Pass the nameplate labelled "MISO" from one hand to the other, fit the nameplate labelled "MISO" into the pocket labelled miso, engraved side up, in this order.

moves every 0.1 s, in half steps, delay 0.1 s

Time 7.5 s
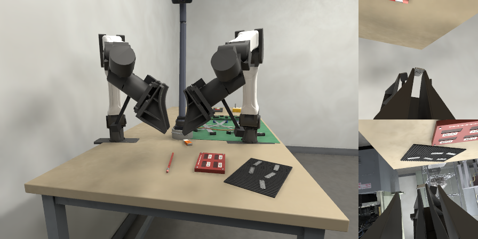C511 R493533387582557493506503600038 L503535387416554507491500400011

R512504508 L485490519511500503500
R509502508504502504500 L485490516
R508502506 L486490515508502503500
R505502503
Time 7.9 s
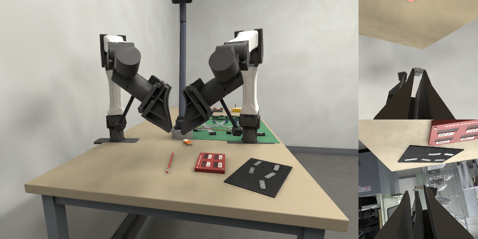C511 R495533389581558495506501600024 L502534389416554508492503400011

hold
L488492511
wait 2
R503502500501502504497
R503502500501502504496
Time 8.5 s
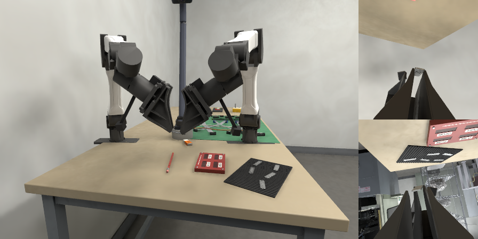C511 R495533389581558495506500600024 L501534389416553509492504400011

hold
R500502500501502504497
hold
R500502500500502503497
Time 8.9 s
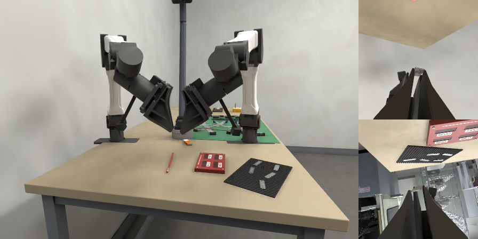C511 R496533389581558495506500600017 L501534389416553509492504400011

hold
R500500500500502503497
hold
R500500500501502501497
